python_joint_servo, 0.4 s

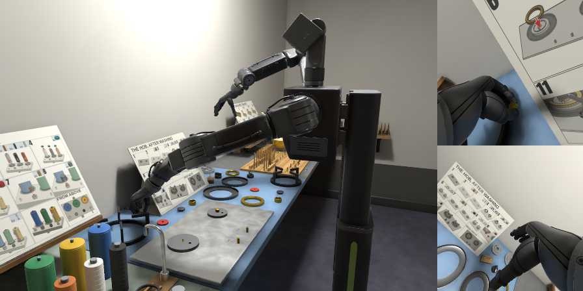R joints -8 133 7 121 97 -37 48, 480 -306 367, 0 0 -100, 100 0 0, 81, tips 13 -10 103, 18 89 104, 3 89 105, -11 90 102, -24 88 86. L joints 70 22 -100 61 40 -55 85, 656 162 30, 0 0 -100, -94 -35 0, 8, tips 12 -29 105, 20 -50 106, 5 -50 105, -8 -34 51, -18 -33 46. Torso joints 779. Base. Camera -52 1158 555, 35 -91 -21, -93 -36 0
right.servo_j([-0.144, 2.316, 0.126, 2.116, 1.697, -0.652, 0.846])
right.gripper.move(0.081)
right.move_thumb(0.013, -0.010, 0.103)
right.move_index(0.018, 0.089, 0.104)
right.move_middle(0.003, 0.089, 0.105)
right.move_ring(-0.011, 0.090, 0.102)
right.move_little(-0.024, 0.088, 0.086)
left.servo_j([1.216, 0.381, -1.748, 1.067, 0.693, -0.960, 1.477])
left.gripper.move(0.008)
left.move_thumb(0.012, -0.029, 0.105)
left.move_index(0.020, -0.050, 0.106)
left.move_middle(0.005, -0.050, 0.105)
left.move_ring(-0.008, -0.034, 0.051)
left.move_little(-0.018, -0.033, 0.046)
torso.move(0.779)
base.move(0.000, 0.000, 0.000)

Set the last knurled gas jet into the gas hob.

left.servo_j([1.236, 0.400, -1.737, 1.108, 0.703, -0.990, 1.469])
left.gripper.move(0.000)
left.move_thumb(0.013, -0.040, 0.102)
left.move_index(0.019, -0.043, 0.104)
left.move_middle(0.005, -0.045, 0.103)
left.move_ring(-0.008, -0.034, 0.049)
left.move_little(-0.018, -0.035, 0.043)
